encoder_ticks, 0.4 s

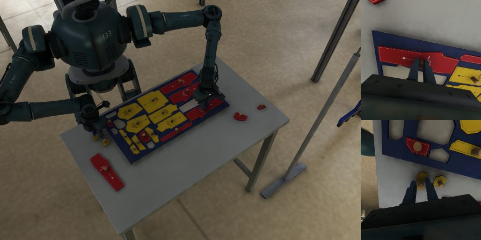R joints 88 32 -110 125 -103 74 142, 318 -87 823, 0 0 -100, 73 69 0, 23. L joints 61 88 -78 116 82 -76 43, 339 417 836, -1 0 -100, 24 -97 0, 12. Torso joints 357. Base. Camera 1199 -18 1998, -57 21 -80, 34 94 0
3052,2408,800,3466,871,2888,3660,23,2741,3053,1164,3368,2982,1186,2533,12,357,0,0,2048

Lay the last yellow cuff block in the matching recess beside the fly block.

3049,2407,799,3464,867,2887,3660,0,2735,3050,1159,3364,2976,1196,2534,0,357,0,0,2048
